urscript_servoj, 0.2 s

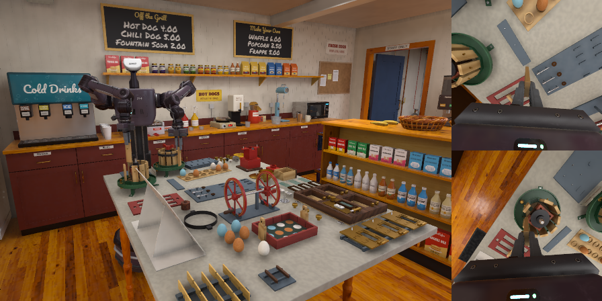R joints 116 8 -118 78 -71 30 -80, 544 -35 308, 0 0 -100, -85 53 0, 10. L joints 112 30 -127 71 -71 26 107, 598 262 269, 0 0 -100, 38 93 0, 10. Torso joints 852. Base. Camera 2259 123 621, -94 24 -22, 25 97 -1
servoj([2.0190, 0.1466, -2.0671, 1.3632, -1.2393, 0.5161, -1.3950]) # right
rq_move(232) # right
servoj([1.9499, 0.5188, -2.2177, 1.2348, -1.2473, 0.4486, 1.8691]) # left
rq_move(232) # left
set_torso([0.852])
set_base([0.000, 0.000, 0.0000])

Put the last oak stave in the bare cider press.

servoj([1.9326, 0.1458, -2.0871, 1.3165, -1.2063, 0.4564, -1.3123]) # right
rq_move(255) # right
servoj([1.9509, 0.5203, -2.2171, 1.2371, -1.2478, 0.4481, 1.8697]) # left
rq_move(255) # left
set_base([0.000, 0.000, -0.0003])
